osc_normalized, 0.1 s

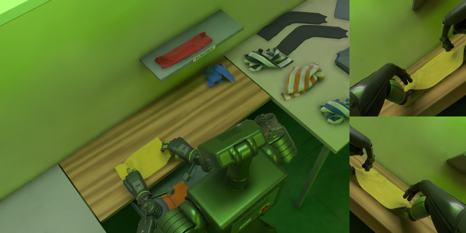R 432 -14 833, 55 19 -81, 80 18 58, 20, tips 15 30 124, 25 65 126, 7 66 126, -10 40 63, -21 39 57. L 426 167 830, 58 -8 -81, -80 10 -59, 20, tips 15 -29 124, 24 -63 126, 6 -65 125, -10 -40 63, -21 -39 57. Base. Camera -325 439 2433, 46 -31 -83, -62 -79 -5

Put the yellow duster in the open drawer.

[0.000, 0.000, 0.000, 0.000, 0.000, 0.000, 0.31, 0.004, 0.007, 0.004, 0.001, -0.008, 0.006, 0.000, 0.000, 0.000, 0.000, 0.004, 0.007, 0.000, 0.000, 0.000, 0.000, 0.000, 0.000, 0.000, 0.000, 0.000, 0.32, 0.000, 0.000, 0.000, 0.000, 0.000, 0.000, 0.000, 0.000, 0.000, 0.000, -0.003, 0.007, 0.000, 0.000, 0.000, 0.000, 0.000, 0.000]
